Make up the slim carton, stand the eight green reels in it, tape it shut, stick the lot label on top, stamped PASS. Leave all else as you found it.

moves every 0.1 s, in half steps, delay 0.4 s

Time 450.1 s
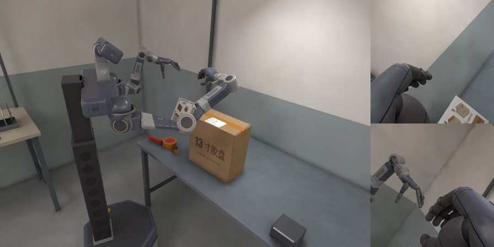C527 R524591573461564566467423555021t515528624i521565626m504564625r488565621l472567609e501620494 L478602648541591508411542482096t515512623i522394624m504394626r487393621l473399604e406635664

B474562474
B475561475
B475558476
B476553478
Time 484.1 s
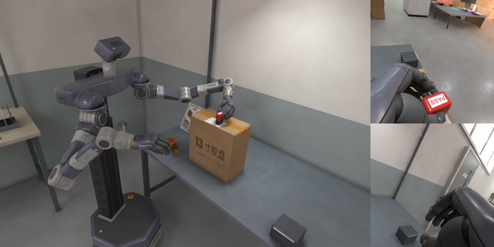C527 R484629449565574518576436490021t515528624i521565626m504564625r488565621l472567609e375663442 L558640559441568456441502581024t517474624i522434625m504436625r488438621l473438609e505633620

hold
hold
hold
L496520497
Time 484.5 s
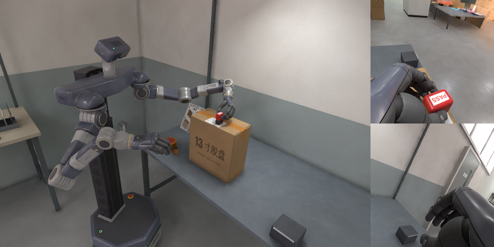C527 R484630449565574518576436490021t515528624i521565626m504564625r488565621l472567609e375663442 L559641559441568456441502581024t521473624i522433625m504436625r488438621l473438609e505633620

L495512496
L495502496
L496488497
L496470497
L495450498
L494438501
L495438503t500470488m501509496
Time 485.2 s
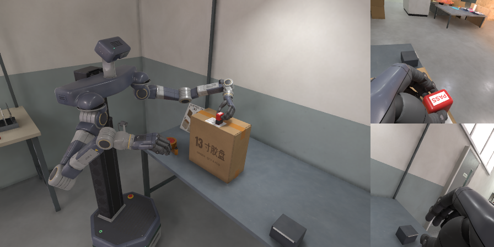C527 R485630449565574518576436490021t515528624i521565626m504564625r488565621l472567609e375663442 L559641559441568456441501581024t521473624i522433626m504435625r488438621l473438609e505633620

L498450501
L498468501
L497484499
hold
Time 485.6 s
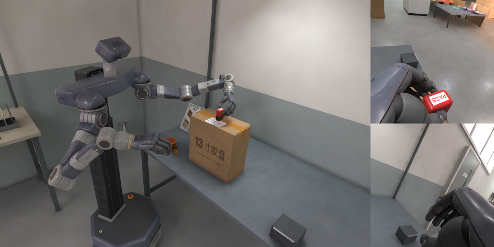C527 R485630449565574518576436490021t515528624i521565626m504564625r488565621l472567609e375663442 L558630558441568457441500581024t520473624i522433626m504435625r487438621l473438609e506626619

hold
hold
L501500502499492498500
L505500504499484498500
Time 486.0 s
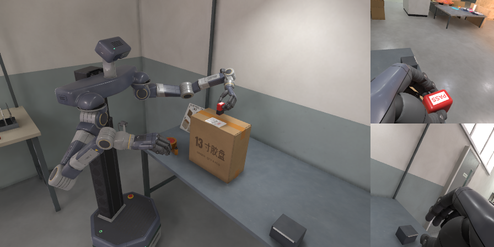C527 R485630449565574518576436490021t515528624i521565626m504564625r488565621l472567609e375663442 L559624558440568457441500581024t520473624i522433626m504435625r487438621l473438609e507623618

L509498509500470500500e485522538
L515496510500458500500e477528549
L517498511499452498500
L518498508499448498500
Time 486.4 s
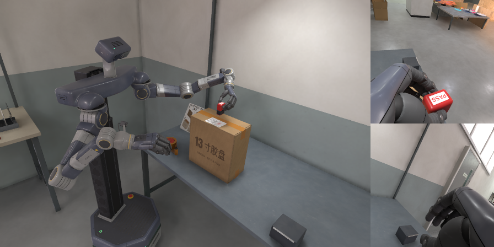C527 R485630449565574518576436490021t515528624i521565626m504564625r488565621l472567609e375663442 L559624558444568453437501577024t520473624i522433626m504435625r487438621l473438609e506625620

L517498506499448498500
L517496506499448498500
L517496506499448498500e475512534
L517498506499446498500
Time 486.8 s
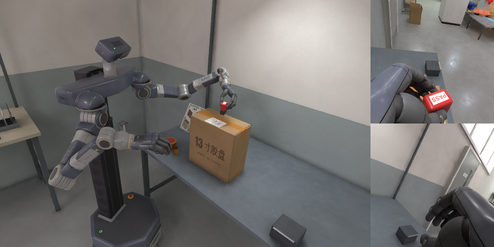C527 R485630450565574518576436490021t515528624i521565626m504564625r488565621l472567609e375663442 L564624560464568437414501551024t520473624i522433626m504435625r487438621l473438609e500632631

L519498506499446498500
L518496504499448498500
L518496504499448498500
L518498504497448499500e504482500
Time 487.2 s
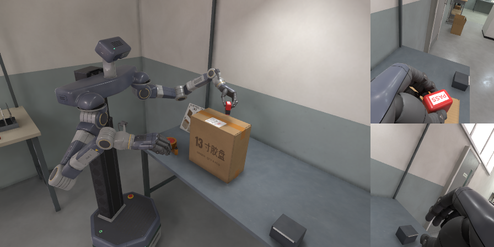C527 R485630449565574518576436490021t515528624i521565626m504564625r488565621l472567609e375663442 L570624561493568428401503513024t520473624i522433626m504435625r487438621l473438609e495636638

L517498502497448499500e511480491
L517496502499446498500t500471489e521476479
L519496501499448498500
L518496499499454498500
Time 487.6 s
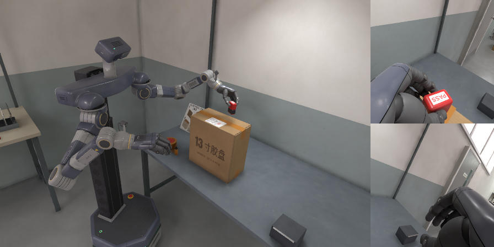C527 R485630449565574518576436490021t515528624i521565626m504564625r488565621l472567609e375663442 L575623561519568429402504478024t520473624i522433626m504435625r487438621l473438609e494635640

L513498502499466498500
L506498503499478498500
L502498504500488500500
hold
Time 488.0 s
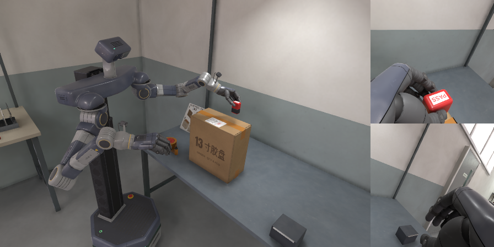C527 R485630449565574518576436490021t515528624i521565626m504564625r488565621l472567609e375663442 L580623562545567441418505443024t520473624i522433626m504435625r487438621l473438609e498630636

hold
hold
B496500500
B486498500
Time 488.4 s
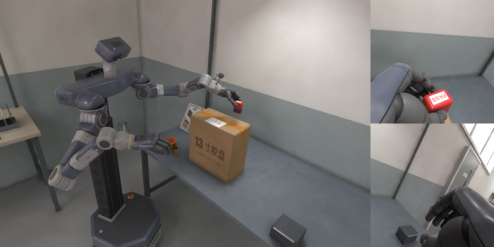C527 R485630449565574518576436490021t515528624i521565626m504564625r488565621l472567609e375663442 L582623562554566448427505432024t520473624i522433626m504435625r487438621l473438609e501628631

B472496500
B458494500
B448492500
B443491500
B443492500
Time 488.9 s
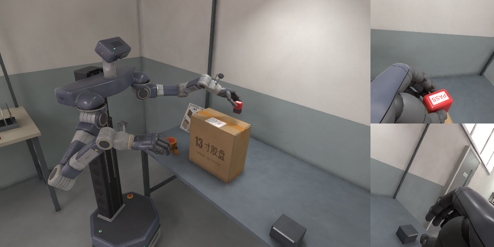C527 R484630450565574518576436490021t515528624i521565626m504564625r488565621l472567609e373663443 L581624563553567448427505432024t520473624i522433626m504435625r487438621l473438609e499628632

B448493500
B458494500
B470495500
B483497500
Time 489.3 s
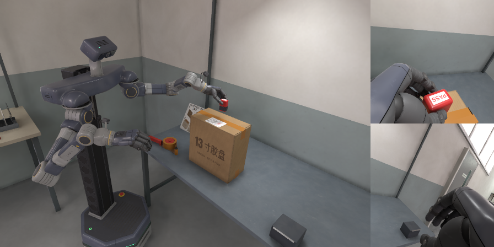C527 R457629456565574518576435490021t515528624i521565626m504564625r488565621l472567609e346663450 L555622569554566448427505432024t520473624i522433626m504435625r487438621l473438609e471628639

B494501500
B495508500
B487515500
B478522500
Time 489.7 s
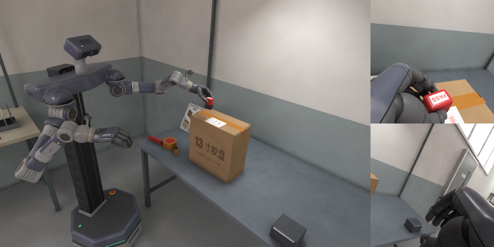C527 R441629460565574518576435490021t515528624i521565626m504564625r488565621l472567609e332663453 L539622573554566448427505432024t520473624i522433626m504435625r487438621l473438609e457628642

Rt500501500 B472529500
B466536499
B461541499
B458544500
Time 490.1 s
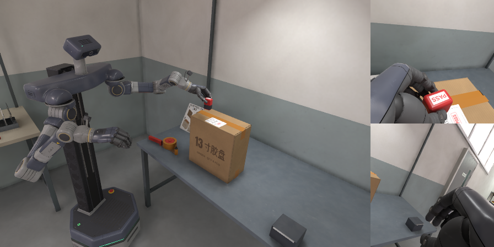C527 R441631464564574518576436489021t515528624i521565626m504564625r488565621l472567609e329663460 L539624577553567448427505432024t520473624i522433626m504435625r487438621l473438609e455628649

B456546500
B455547499
B455548499
B456547500
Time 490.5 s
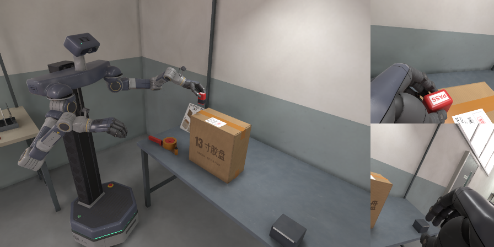C527 R431630487565574518576436490021t516529624i521565626m504564625r488565621l472567609e320663483 L529622599554566448427505432024t520473624i522433626m504435625r487438621l473438609e446628672

B458545500
B461541499
B466536499
B471530500
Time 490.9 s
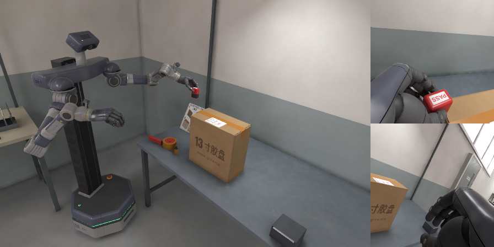C527 R420630514565574518576436490021t516529624i521565626m504564625r488565621l472567609e310663510 L518622626553566448427505432024t520473624i522433626m504435625r487438621l473438609e436628698

B477524500
Lt501471489i499519493 B484517500
B492509500
B498505500
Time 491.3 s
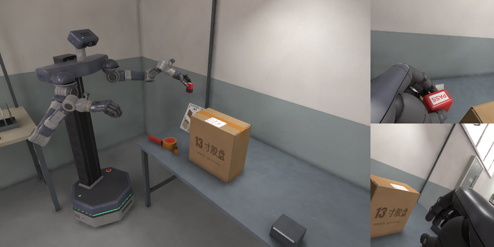C527 R412629537565574517576436490021t516529624i521565626m504564625r488565621l472567609e302663531 L510623649553566447427505432024t520473624i522433626m504435625r487438621l473438609e428628719

B502508500
B503518499
B504529499
B505539500
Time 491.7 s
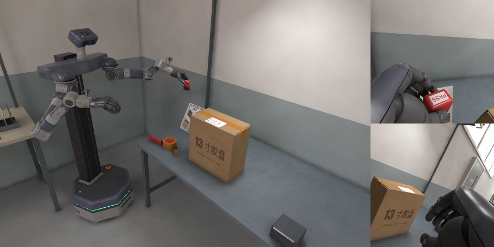C527 R409629545565574517576436490021t516529624i521565626m504564625r488565621l472567609e300663537 L507623657553566447427505432024t521473624i522433626m504435625r488438621l473438609e426628725

B507548500
B508554500
B509559499
B510563499
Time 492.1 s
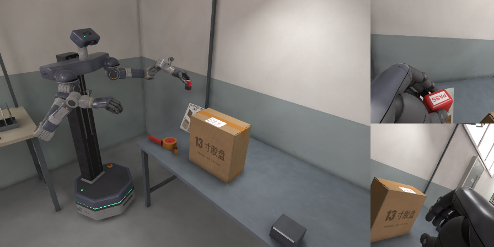C527 R413630551565574518576436489021t516529624i521565626m504564625r488565621l472567609e306663547 L512622663553567448427505432024t521473624i522433626m504435625r488438621l473438609e432628736

B510565499
B510565500
B510564500
B509562499
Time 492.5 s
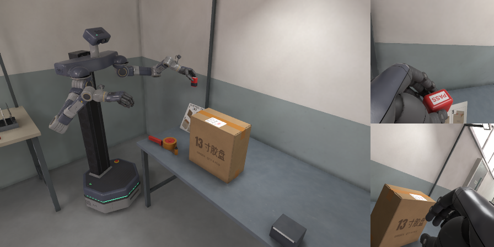C527 R425630570565574517576436489021t516529624i521565626m504564625r488565621l472567609e315663563 L523623682553566447427505432024t521473624i522433626m504435625r488438621l473438609e442628751

B509557499
B508551499
B507543500
B505535500
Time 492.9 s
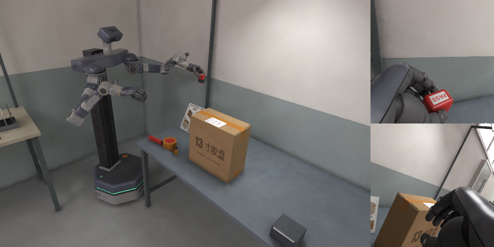C527 R440630595565574517576436489021t516529624i521565626m504564625r488565621l472567609e330663588 L539623707553566447427505432024t521473624i522433626m504435625r488438621l473438609e458628776

B504525500
B502515500
B501506500
L494496494t499471490i498519494
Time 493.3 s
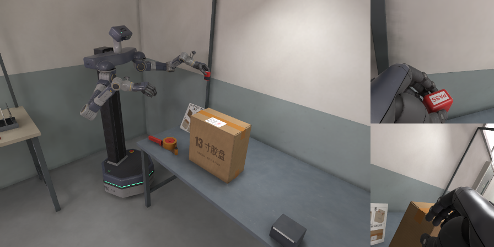C527 R453630617565574517576436489021t516529624i521565626m504564625r488565621l472567609e344663611 L552623729553566447426505432024t521473624i522433626m504435625r488438621l473438609e472628799

hold
hold
hold
L500502504
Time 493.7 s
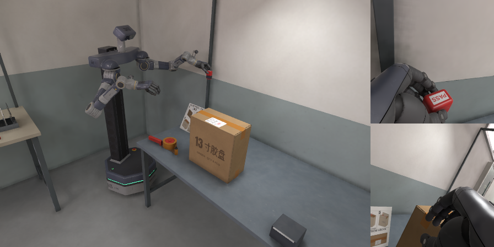C527 R456630621565574517576436489021t516529624i521565626m504564625r488565621l472567609e346663615 L555623733553566447426505433024t521473624i522433626m504435625r488438621l473438609e474628802

L499514503
L496534500
L496564502
L499592503e481554511
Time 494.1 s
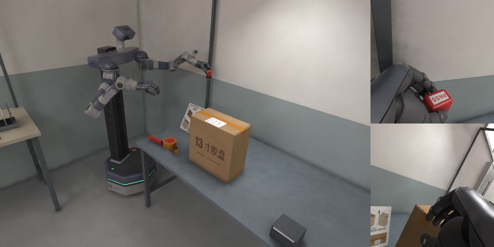C527 R456630621565574517576436489021t516529624i521565626m504564625r488565621l472567609e346663614 L555623732553566447426505432024t521473624i521432626m504435625r488438621l473438609e474628802

L500610504e476558511
L501614506e473564508
L499616503e471564502
L497616504e471560498
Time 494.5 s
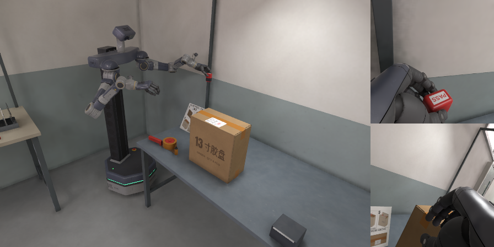C527 R456630621565574517576436489021t516529624i521565626m504564625r488565621l472567609e346663615 L555634733553566447426505432024t521473624i521432626m504435625r488438621l473438609e472636803

L497616504e470558496
L500616504e470556491
L500614504e470552487
L498614505t498471489e471548484
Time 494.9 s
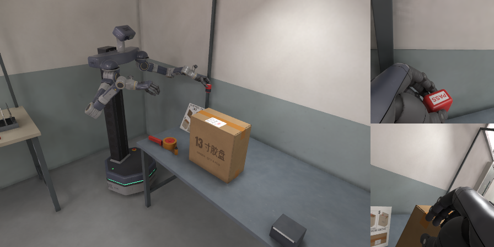C527 R456630621565574517576436489021t516529624i521565626m504564625r488565621l472567609e346663615 L556659733553566447426505433023t521473624i521432626m504435625r488438621l473438609e465650805

L498616505e473546480
L500616504e478542476
L499610503e482538471
L499600503e484532470
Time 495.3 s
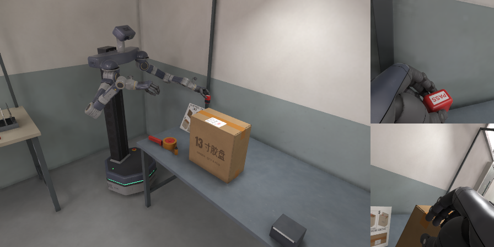C527 R456630621565574517576436489021t516529624i521565626m504564625r488565621l472567609e346663615 L556685734553566447426505433023t521473624i521432626m504435625r488438621l473438609e458662803

L497574504e491522475
L497544504e496512484
L497520504500498500500
hold
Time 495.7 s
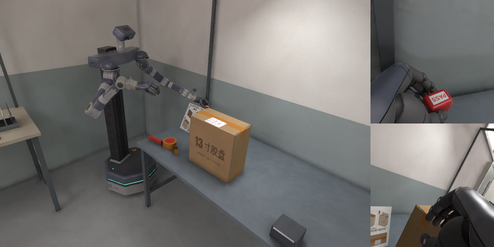C527 R456630621565574517576436489021t516529624i521565626m504564625r488565621l472567609e346663615 L556710734553566447426505433024t521473624i521432626m504435625r488438621l473438609e453670797

hold
hold
hold
hold
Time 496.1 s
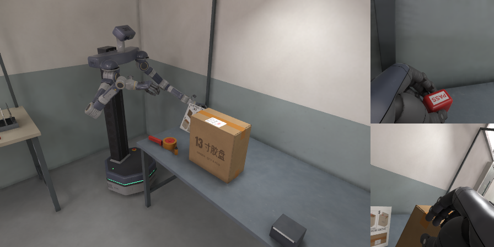C527 R456630621565574517576436489021t516529624i521565626m504564625r488565621l472567609e346663615 L556720735553566447427505432024t521473624i521432626m504435625r488438621l473438609e452672795

L501496502
hold
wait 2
L498504501
L498514501
